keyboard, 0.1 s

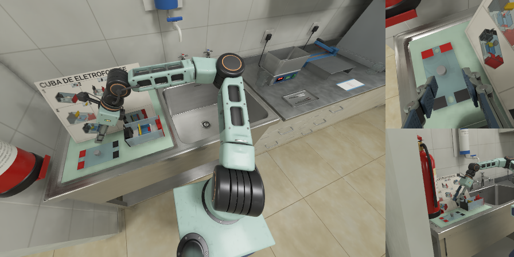R -397 460 303, -61 78 -15, -27 -2 96, 48. Base. Camera 582, 0 81 58, 100 0 0

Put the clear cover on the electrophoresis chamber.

> a5 f5 s3 q4
